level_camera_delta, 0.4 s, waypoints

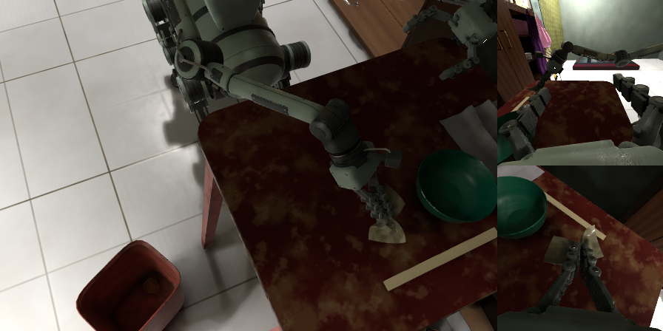R 301 786 303, 55 72 -43, -62 1 -78, 2. L 388 649 609, -86 7 -51, -52 -16 84, 116. Camera 1489, 3 89 46, 100 -4 0

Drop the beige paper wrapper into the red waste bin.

R362500465500511501502 L500500500
